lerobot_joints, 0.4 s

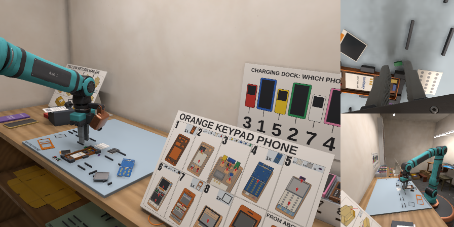R joints -17 -8 119 0 69 87, 532 143 53, 0 0 -100, 94 35 0, 21. Base. Camera -113 -776 496, 77 57 -28, 61 -79 5
{"j1.pos": -16.9, "j2.pos": -7.8, "j3.pos": 119.1, "j4.pos": -0.1, "j5.pos": 68.7, "j6.pos": 86.7, "grip.pos": 19, "forward.pos": 0.0, "left.pos": 0.0, "turn_left.pos": 0.0}

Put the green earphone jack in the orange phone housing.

{"j1.pos": -16.7, "j2.pos": -7.0, "j3.pos": 120.8, "j4.pos": -0.1, "j5.pos": 66.2, "j6.pos": 86.0, "grip.pos": 19, "forward.pos": 0.1, "left.pos": 0.0, "turn_left.pos": 0.0}
